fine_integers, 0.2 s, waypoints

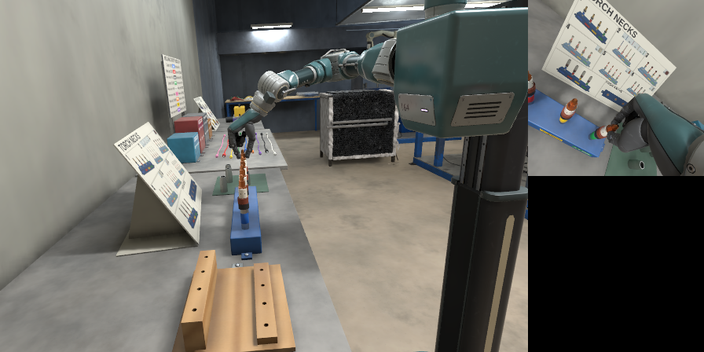R 470 -302 964, 0 0 -100, 100 -4 0, 2, tips 15 34 124, 16 58 126, 6 44 74, -10 40 66, -22 39 60. Base. Camera 471 667 1180, -6 -96 -29, -100 8 -5
47039,-30183,96415,22663,21705,47,226,1489,3370,12444,1591,5835,12642,622,4357,7389,-996,3992,6572,-2164,3937,5960,0,0,0

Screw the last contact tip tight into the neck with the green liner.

46985,-30180,96415,25754,17952,-92,19,1670,4725,11952,1880,4275,11980,621,4363,7145,-996,4042,6322,-2064,3937,5760,58,35,-7
